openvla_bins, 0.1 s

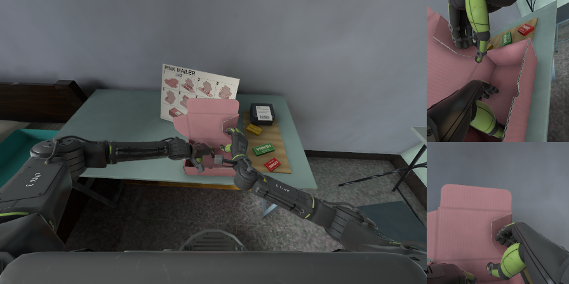R 51 -12 661, -41 -12 90, 40 -92 6, 50, tips 15 15 125, 21 80 125, 4 79 125, -13 80 122, -27 82 109. L -43 95 726, 0 61 80, -72 55 -42, 89, tips 15 1 126, 21 -99 126, 4 -107 125, -12 -100 121, -28 -99 105. Base. Head 0 53. Camera 1433, 0 -61 -80

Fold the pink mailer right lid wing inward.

127 138 120 122 130 119 144 128 128 128 128 128 128 128 128 128 128 128 128 128 128 128 125 119 114 128 128 125 225 128 127 129 128 130 129 128 130 128 128 128 128 128 128 128 128 128 128 128 128
